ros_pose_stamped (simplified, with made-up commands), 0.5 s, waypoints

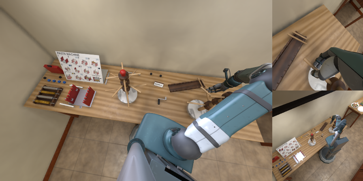R 572 -196 1029, -20 57 -80, 27 -75 -60, 15, tips 15 32 124, 23 62 125, 7 62 125. Base. Camera -5 200 1737, 38 19 -90, 45 -89 0
pose: {position: {x: 0.5717, y: -0.1957, z: 1.0287}, orientation: {x: -0.935, y: -0.160, z: 0.053, w: 0.312}}
gripper: {position: 0.0154}
thumb: {thumb_x: 0.0154, thumb_y: 0.0318, thumb_z: 0.1243}
index: {index_x: 0.0233, index_y: 0.0619, index_z: 0.1248}
middle: {middle_x: 0.0068, middle_y: 0.0624, middle_z: 0.1252}
base: {forward: 0.0000, left: 0.0000, turn_left: 0.000}

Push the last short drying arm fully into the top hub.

pose: {position: {x: 0.6218, y: -0.1358, z: 1.1932}, orientation: {x: -0.941, y: -0.149, z: 0.027, w: 0.304}}
gripper: {position: 0.0155}
thumb: {thumb_x: 0.0155, thumb_y: 0.0323, thumb_z: 0.1243}
index: {index_x: 0.0232, index_y: 0.0620, index_z: 0.1248}
middle: {middle_x: 0.0067, middle_y: 0.0617, middle_z: 0.1251}
